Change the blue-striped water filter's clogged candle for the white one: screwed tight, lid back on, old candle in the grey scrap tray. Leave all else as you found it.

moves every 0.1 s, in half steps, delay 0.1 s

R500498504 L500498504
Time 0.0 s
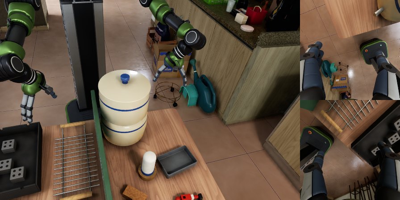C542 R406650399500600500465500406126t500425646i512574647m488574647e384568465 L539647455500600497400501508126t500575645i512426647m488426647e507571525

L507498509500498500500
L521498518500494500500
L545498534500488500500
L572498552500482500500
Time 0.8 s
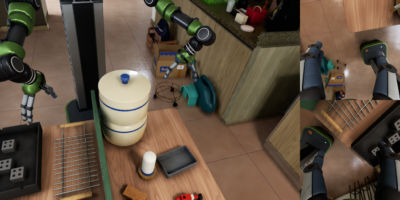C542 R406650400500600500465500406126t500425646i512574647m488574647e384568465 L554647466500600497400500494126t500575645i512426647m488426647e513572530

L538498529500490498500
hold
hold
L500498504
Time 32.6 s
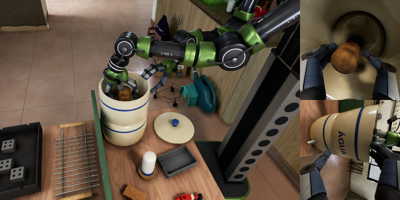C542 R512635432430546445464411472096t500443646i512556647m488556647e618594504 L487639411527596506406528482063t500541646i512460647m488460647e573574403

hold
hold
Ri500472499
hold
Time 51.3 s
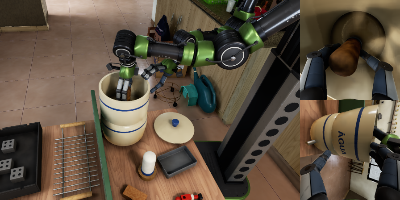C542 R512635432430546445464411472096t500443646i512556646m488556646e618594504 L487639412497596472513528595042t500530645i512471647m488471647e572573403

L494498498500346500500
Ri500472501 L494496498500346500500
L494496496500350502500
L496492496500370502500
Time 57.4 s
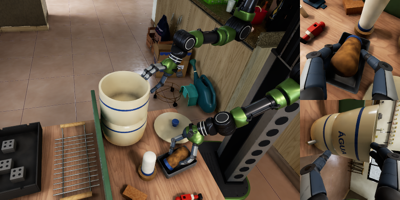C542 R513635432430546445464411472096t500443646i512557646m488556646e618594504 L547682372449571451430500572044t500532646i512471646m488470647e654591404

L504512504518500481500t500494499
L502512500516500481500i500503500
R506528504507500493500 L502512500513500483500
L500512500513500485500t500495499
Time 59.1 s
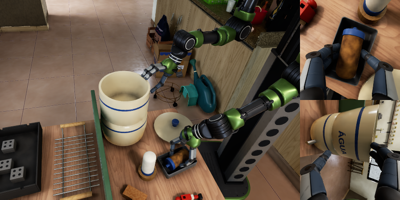C542 R512635432430546445464411472096t500443646i512557646m488557646e618594504 L548687373468589468430500572046t500533646i512470646m488469647e647593404

L500484500t500503500i500497500m500497500
Ri500471500 L500474502t500504500i500496500m500496500
L500462502t500507500i500492500m500493500
L496442504500500498500t500507500i500492501m500493500
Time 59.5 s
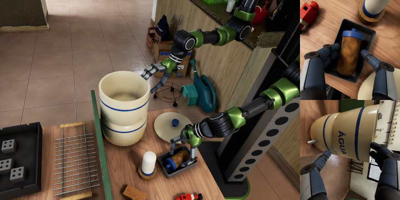C542 R512635432430546445464411472096t500443646i512557646m488557646e618594504 L548685373468589469430500572053t500536646i512467646m488465647e648592404

L484422499500502494500
L451410488504506480500i500496500
Rm500471500 L416406473505508466500
Ri500471499 L383408458506510452500
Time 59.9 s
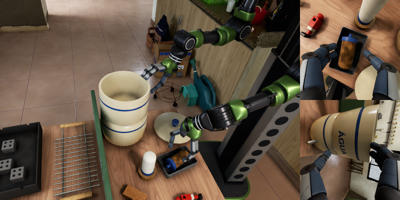C542 R513635432430546446464411472096t500443646i512556647m488556647e618594504 L545672373472591470432503573065t500542646i512460647m488459647e650592405

L370412449507508444500
L372424447507506442500
L386440452507504444500
R508530505 L413460461506502454500
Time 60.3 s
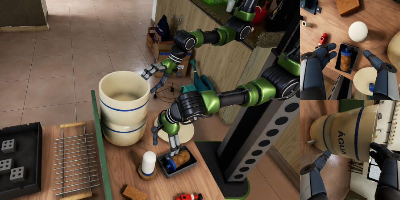C542 R512635432430546446464411472096t500443646i512556646m488556647e618594504 L525659365498597475439519577066t500542646i512459646m488459647e622594395

L440476473505502466500
L467488483504500480500
L485494493
Ri500472500
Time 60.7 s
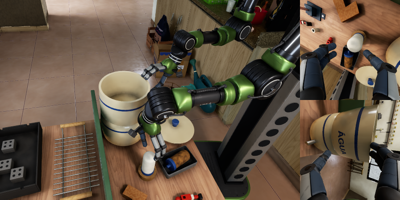C542 R512635432430545445464411472096t500443646i512556646m488556647e618594504 L516655360516596477444528578066t500542646i512459646m488459647e599588387

hold
hold
hold
L498518504
L498534506500502502500
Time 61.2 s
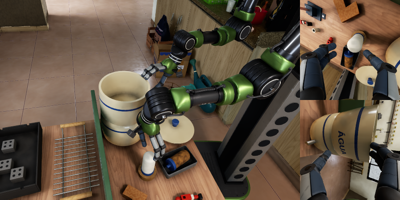C542 R512635432430545445464411472096t500443646i512556646m488556647e618594504 L516655360517596478444528578066t500542646i512459646m488459647e597587386

L498558506
L498570506
L500580504
L500580502
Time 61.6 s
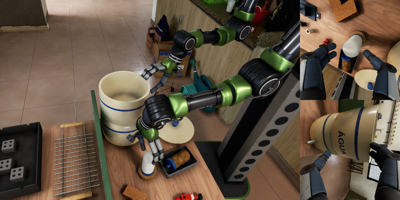C542 R512635432430545445464411472096t500443646i512556646m488556647e618594504 L516664361516596477444528578066t500542646i512459646m488459647e596586386

L500570500
L500554500
L500532500
hold
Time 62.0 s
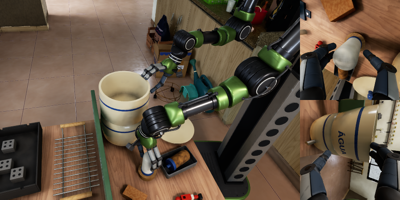C542 R512635432430545445464411472096t500443646i512556646m488556647e618594504 L515675361516596477444528578066t500542646i512459646m488459647e592585385

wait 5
Ri500472501
hold
hold
Lt500492499i500508500m500508499
Lt500488499i500512500m500512499
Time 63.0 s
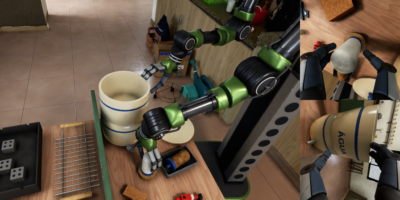C542 R512635432430545445464411472096t500443646i512556647m488556647e618594504 L516676361516596477444527578066t500542646i512459646m488459647e592584385

Lt500488500i500512500m500512500
Ri500472500 Lt500488500i500512500m500512500
Lt500496499i500503499m500503499
Lt500484495i500512497m500512497
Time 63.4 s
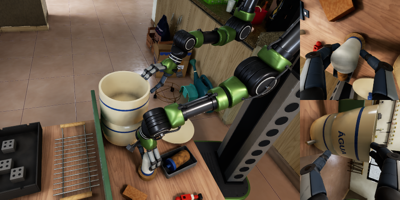C542 R512635432430545445464411472096t500443646i512556647m488556647e618594504 L516676361516596477444527578045t500531646i512469647m488469647e592584385

Lt500472489i500521493m500522493
Lt500468487i500525492m500525492
L500492500t500468487i500527492m500527492
L500476502
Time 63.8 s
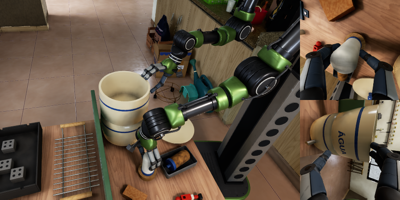C542 R512635432430545445464411472096t500443646i512556647m488556647e618594504 L516676361516596478444527578042t500529644i512470646m488470646e592584385

L500454502
L500434502
L496406504502496502500
L489378507501492508500
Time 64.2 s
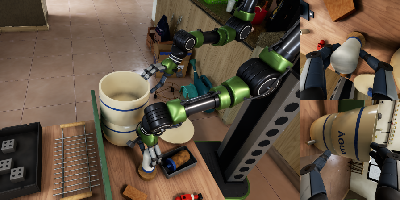C542 R512635432430545445464411472096t500443646i512556647m488556647e618594504 L516669361515596478444527578042t500529644i512470646m488470646e595586386

L483352515503486512500
L476336522503482516500
L469330532503478518500
L464330541503476518500
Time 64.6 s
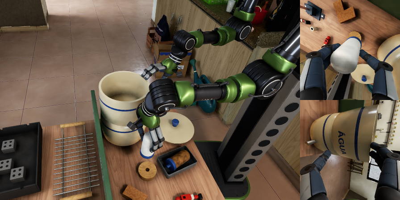C542 R512635432430545445464411472096t500443646i512556647m488556647e618594504 L513645363510597480436522574042t500529644i512470646m488470646e600588388

Ri500471499m500472499 L460334553501474516500
L457340565501474514500
L449352582501472508500
L444364598502472504500
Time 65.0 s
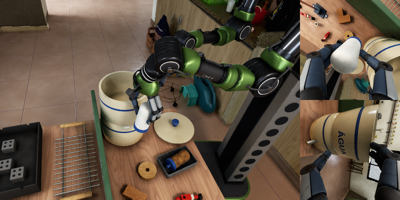C542 R512635432430545445464411472095t500443646i512556646m488556646e618594504 L506618372503598481425515564042t500529644i512470646m488470646e598588390

L436390617502470494500
L431418635503468488500
Ri500473500m500473500 L428452649506466480500
L427482653506466474500
